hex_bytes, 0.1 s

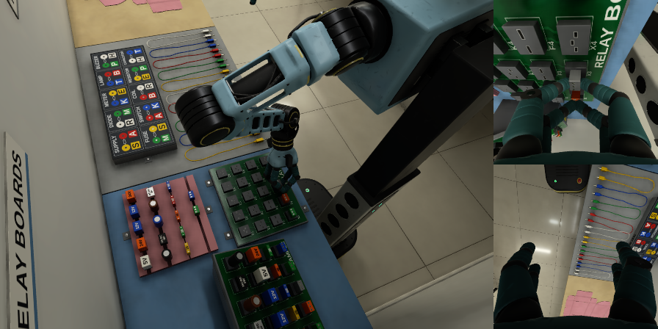R 112 502 894, 0 100 0, -83 0 -55, 112, tips 19 -66 131, 19 66 131, -19 66 131, -19 -66 131. L 188 830 437, 12 87 -49, 94 5 33, 7, tips 19 11 129, 19 -13 130, -19 -5 127, -19 4 127. Base. Camera 1684, 8 85 52, 100 -10 0

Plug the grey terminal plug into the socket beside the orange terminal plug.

8008008008008008000008008008008008008008008008008008008007F37FF7EA800800800FFF8008F38738006A68CD8006DA8C080090D8C0800800800
